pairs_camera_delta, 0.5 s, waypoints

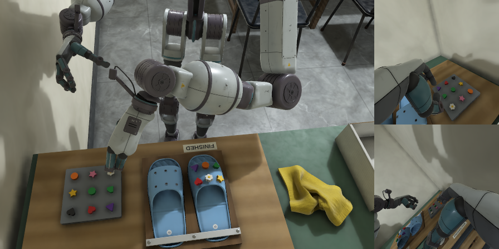R -329 -169 962, 74 66 -11, -61 59 -54, 119, tips 21 -14 152, 30 130 154, 6 130 155. L -196 91 786, -36 57 74, 14 -75 65, 13, tips 24 -34 132, 26 -80 134, 8 -54 92. Base. Camera 875, 4 -56 -83

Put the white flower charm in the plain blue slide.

R: position x=+0 y=+0 z=+0 index index_x=+0 index_y=+0 index_z=+0 | L: position x=-32 y=-2 z=+41 rotation rx=-0.3 ry=+19.9 rz=-2.1 grip=+3 thumb thumb_x=+0 thumb_y=+1 thumb_z=+1 index index_x=+0 index_y=-4 index_z=+1 middle middle_x=+0 middle_y=+0 middle_z=+1 | base forward=+0 left=+0 turn_left=+0.0
